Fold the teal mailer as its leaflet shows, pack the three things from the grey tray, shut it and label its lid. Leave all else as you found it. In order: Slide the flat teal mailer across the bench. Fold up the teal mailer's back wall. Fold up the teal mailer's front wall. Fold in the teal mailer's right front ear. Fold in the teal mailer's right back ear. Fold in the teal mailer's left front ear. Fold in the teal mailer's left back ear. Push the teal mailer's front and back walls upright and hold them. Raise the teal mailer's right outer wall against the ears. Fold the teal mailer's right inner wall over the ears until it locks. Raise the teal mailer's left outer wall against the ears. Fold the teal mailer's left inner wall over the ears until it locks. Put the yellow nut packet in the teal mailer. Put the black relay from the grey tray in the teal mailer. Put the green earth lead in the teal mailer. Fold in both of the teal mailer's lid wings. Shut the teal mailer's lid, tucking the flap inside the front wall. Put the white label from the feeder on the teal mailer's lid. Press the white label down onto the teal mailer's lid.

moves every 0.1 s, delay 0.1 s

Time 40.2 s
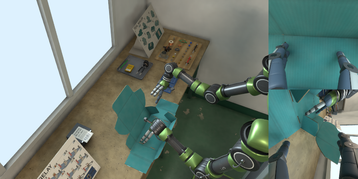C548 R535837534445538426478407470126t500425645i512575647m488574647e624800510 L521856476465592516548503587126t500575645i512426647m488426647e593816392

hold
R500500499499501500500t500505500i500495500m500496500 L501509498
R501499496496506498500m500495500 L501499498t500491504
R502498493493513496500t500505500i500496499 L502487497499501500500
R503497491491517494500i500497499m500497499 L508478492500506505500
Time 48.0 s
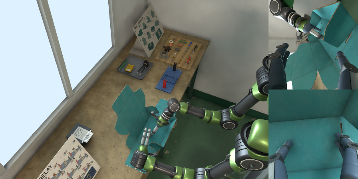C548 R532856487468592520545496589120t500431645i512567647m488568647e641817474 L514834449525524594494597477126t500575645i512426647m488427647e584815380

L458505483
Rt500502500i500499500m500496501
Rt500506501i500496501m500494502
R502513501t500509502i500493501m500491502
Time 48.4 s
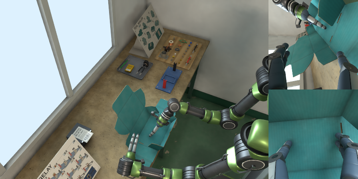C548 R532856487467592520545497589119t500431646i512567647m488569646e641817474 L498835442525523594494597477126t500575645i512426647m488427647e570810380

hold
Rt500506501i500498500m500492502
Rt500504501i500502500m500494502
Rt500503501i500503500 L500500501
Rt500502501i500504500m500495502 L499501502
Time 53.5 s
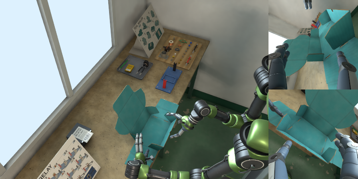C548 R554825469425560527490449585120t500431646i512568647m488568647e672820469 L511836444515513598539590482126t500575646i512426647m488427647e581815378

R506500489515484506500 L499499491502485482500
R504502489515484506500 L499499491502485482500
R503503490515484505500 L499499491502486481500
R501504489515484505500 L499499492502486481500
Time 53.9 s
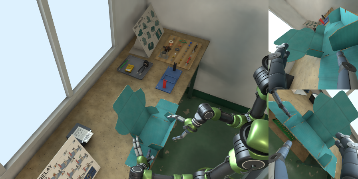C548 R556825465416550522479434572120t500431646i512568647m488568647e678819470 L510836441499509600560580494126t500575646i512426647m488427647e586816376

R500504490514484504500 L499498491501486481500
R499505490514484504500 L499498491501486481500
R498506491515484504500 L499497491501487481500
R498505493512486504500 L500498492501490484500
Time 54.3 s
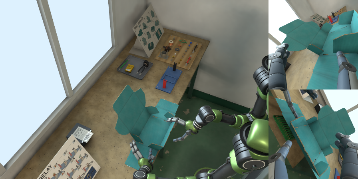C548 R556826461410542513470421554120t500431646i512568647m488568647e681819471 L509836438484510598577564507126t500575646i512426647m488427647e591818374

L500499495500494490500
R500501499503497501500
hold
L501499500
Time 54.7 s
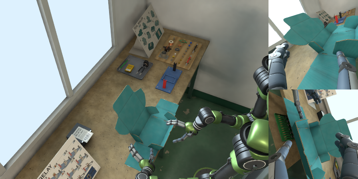C548 R555827459408538506467415541120t500431646i512568647m488568647e682819471 L508836435476512596584552514126t500575646i512426647m488427647e593818374

hold
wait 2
R502499500 L502498499
hold
R502499500
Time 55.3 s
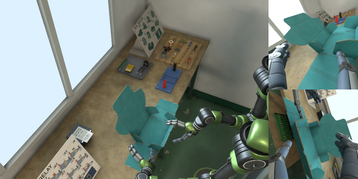C548 R555827459408538506467415540120t500431646i512568647m488568647e682819471 L508835435476512596584552514126t500575646i512426647m488427647e593818374

hold
hold
R499502497505494501500 L501499497500496493500
R497504494510488502500 L500498494501491487500
R495506492514484503500 L500497492500489481500
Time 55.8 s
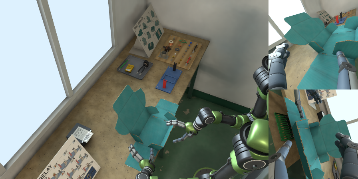C548 R555828458408538504466413537120t500431646i512568647m488568647e682819471 L508835435474513596586548516126t500575646i512426647m488427647e593818374

R494506492515484503500 L500496492500488480500
R493506492515484503500 L499496492500488479500
R492506492514483503500 L499496493500488479500
R492506492515483503500 L499497494500489479500
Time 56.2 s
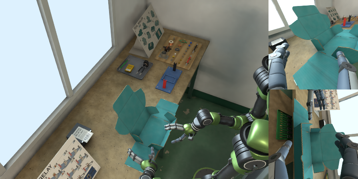C548 R552830455407535492464408514120t500431646i512568647m488568647e680819471 L508834432465521591592526530126t500575646i512426647m488427647e597819373

R492506492514484503500 L500497495500489480500
R495504495510489502500 L500497496500489480500
L499497497500489479500
L499497498500489479500
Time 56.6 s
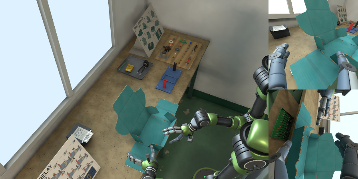C548 R550832453408534481466406494120t500431646i512568647m488568647e678820470 L507834430459531586591503542126t500575646i512426647m488427647e600819373

L499498499500489479500
L499498500499490479500
L499498500499490479500
L499498501499490479500
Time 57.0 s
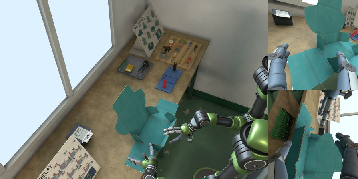C548 R550832453408534481466406493120t500431646i512568647m488568647e677820470 L506834430458543580582481553126t500575646i512426647m488427647e601820373

L499499501499489479500
L499499502500490479500
L499499502500490479500
L499499503499490479500
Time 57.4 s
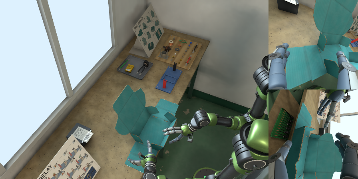C548 R550832453408534481466406493120t500431646i512568647m488568647e677820470 L505834430461554575567462563126t500575646i512426647m488427647e601820373

L498500504499490479500
L498500504499490479500
L499501505500490478500
L499501505499491478500
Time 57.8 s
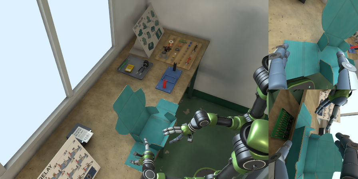C548 R550832453408534481466406493120t500431646i512568647m488568647e677820470 L505834431468564570547447571126t500575646i512426647m488427647e600819373

L499501505499491478500
L498501505499491479500
L498502506499490479500
L499502506499491479500
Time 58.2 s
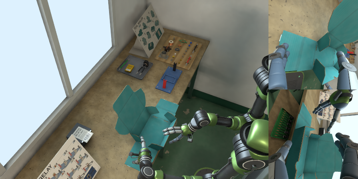C548 R550832453408534481466406493120t500431646i512568647m488568647e677820470 L504835433479572566524439575126t500575646i512426647m488427647e597819374

L499503506499491478500
L499503507500491478500
L499503508500491478500
L499504508499491478500
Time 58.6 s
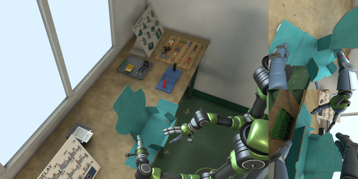C548 R550832453408534481466406493120t500431646i512568647m488568647e677820470 L504837435492577563498436577126t500575646i512426647m488427647e594818375

L499504507499491478500
L499505508499491478500
L499505508500492479500
L500506509500492479500
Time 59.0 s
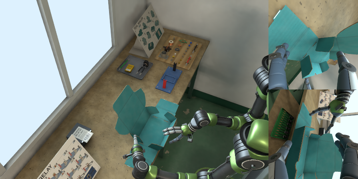C548 R550832453408534481466406493120t500431646i512568647m488568647e677820470 L503839438506578562473441576126t500575646i512426647m488427647e590817376

L500507509499492478500
L501508510499492478500
L501508510499492478500
L502510511499492478500
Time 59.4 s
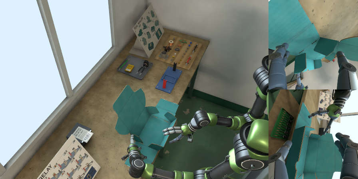C548 R550832453408534481466406493120t500431646i512568647m488568647e678820470 L503841441521575563451452573126t500575646i512426647m488427647e585816377

L502510511499492478500
L502511512500492478500
L503511512500492478500
L503512513500492478500
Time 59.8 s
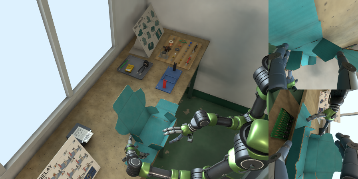C548 R550832453408534481466406493120t500431646i512568647m488568647e678820470 L504845445534567565434468568126t500575646i512426647m488427647e582815379

L504514513499492478500
L505515513499492478500
L505514512499492479500
L503509508500495486500
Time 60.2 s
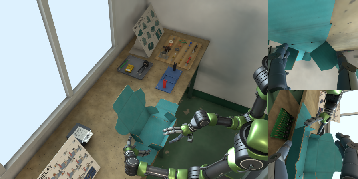C548 R550832453408534481466406493120t500431646i512568647m488568647e678820470 L505850450545557569421489561126t500575646i512426647m488427647e579814381

L502504504500497493500
hold
hold
hold
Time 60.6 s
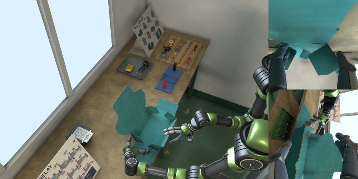C548 R550832453408534481466406493120t500431646i512568647m488568647e678820470 L506851452548553570418497558126t500575646i512426647m488427647e577813381

Lt500502499i500498499m500498499
L501500500t500509495i500491496m500490495
Lt500519488i500481489m500480489
Lt500523484i500476485m500476485
Lt500519486i500480486m500480486
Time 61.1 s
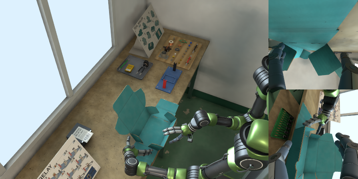C548 R550832453408534481466406493120t500431646i512568647m488568647e678820470 L506852452548553570418497558126t500588639i512414640m488413640e577813381

Lt500511491
hold
Lt500502498
hold
R498498501 L505501506500501500500
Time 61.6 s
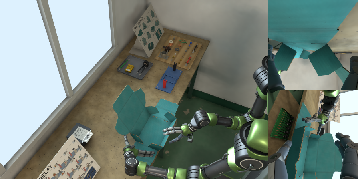C548 R550832453408534481466406493120t500431646i512568647m488568647e678820470 L506852452548553570418497558126t500603627i512398629m488398629e577813381

R492494503 L512504518500503500500
R488492505 L517504522500504500500
R488492505 L516501517
R490494504 L513497507501501501500
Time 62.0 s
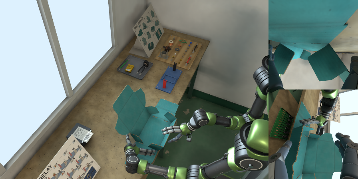C548 R547831453408534481466406493120t500431646i512568647m488568647e675820470 L509853456550553569420497560126t500603627i512398629m488398629e578813383

R492496502 L511495499501500502500
R492496502 L512495496502500503500
R492497502t500501500 L512496495502500503500
R492497503 L513497495503500503500
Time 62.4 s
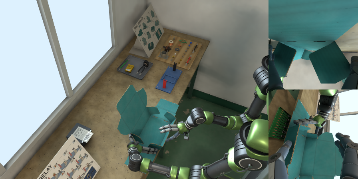C548 R544829455408535481466406493120t500431645i512568647m488568647e671820469 L513852457549553569421495561126t500603627i512398629m488398629e582815382

R492498502 L512498495503500503500
R492498502 L512499495502500503500
R494499501t500502500 L510500496502500503500
R496499501 L508500498501499502500
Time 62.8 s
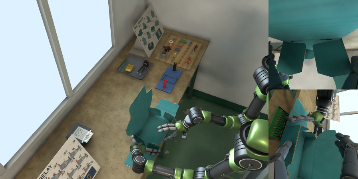C548 R541829455408535481466406493120t500431645i512568647m488568647e668820469 L517851456547553571421490560126t500603627i512398629m488398629e587816380

L506500502501495501500
L505500504500493500500
Rt500501501
hold
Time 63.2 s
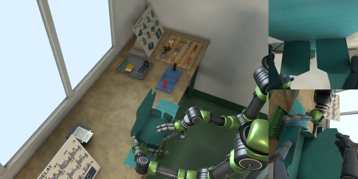C548 R539829456408535481466406493120t500431645i512568647m488568647e666820469 L519852456543553573418488556126t500603627i512398629m488398629e592818379

hold
Rt500502501
hold
L502499501500499500500
L502499502500497500500
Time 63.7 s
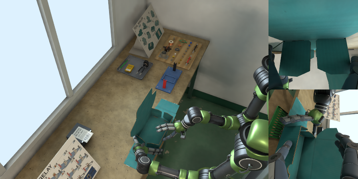C548 R539829456408535481466406493119t500431646i512568647m488568647e666820469 L519852456541553574417488555126t500603627i512398629m488398629e593818379

L503499503500496500500
L502499504500496500500
L502499503500497501500
hold
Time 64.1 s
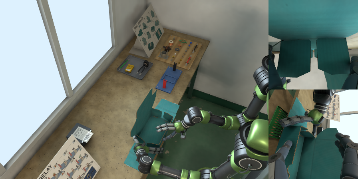C548 R539829456408535481466406493119t500432646i512568647m488568647e666820469 L519851457538553576415488551126t500603627i512398629m488398629e595818378

hold
hold
Li500509505m500509505
Rt500501500 Li500513508m500513508
Li500512508m500512508
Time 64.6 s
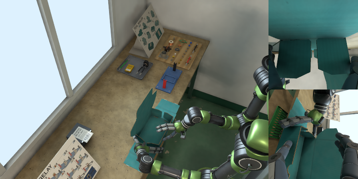C548 R539829456408535481466406493119t500432646i512568647m488568647e666820469 L519852457537553576414488550126t500603627i512400630m488400630e596819378

Lt500496503i500498499m500498499
Lt500495504
Lt500489507i500501500m500502501
Lt500491506
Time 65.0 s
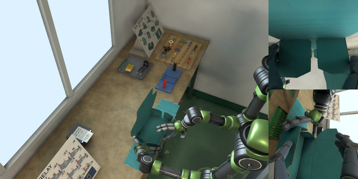C548 R539829456408535481466406493119t500432646i512568647m488568647e666820469 L519851457537553576414488550126t500601628i512406634m488406634e596819378

hold
L502500500t500496503i500502501m500503501
Lt500494504i500504502m500505502
Lt500494504m500504502
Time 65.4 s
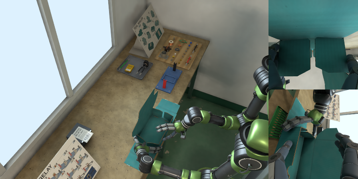C548 R539829456408535481466406493119t500432646i512568647m488568647e666820469 L519851457537553577414488550126t500594633i512410636m488410636e596819378

hold
R508501496500501501500 Li500503501
R520504489500502501500t500500499 Li500503502
R529502495501504501500t500508500i500492500m500492500 Lm500502501
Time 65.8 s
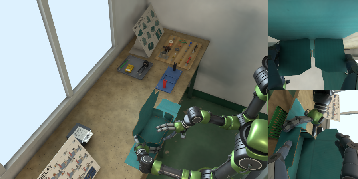C548 R540829456408534481466406493119t500432646i512568647m488568647e667820469 L519852457537553576414488550126t500591635i512412637m488412637e596819378

R528494515501507501500t500512500i500488500m500488500 Li500503503m500503502
R523485537502510502500t500513500i500489500m500489500 Lt500497502i500504503
R520481548502511502500t500512500i500489500m500489500 Lt500496503i500505503m500504503
R518481552503511502500t500505500i500489500m500489500 Lt500494503i500506503m500504503
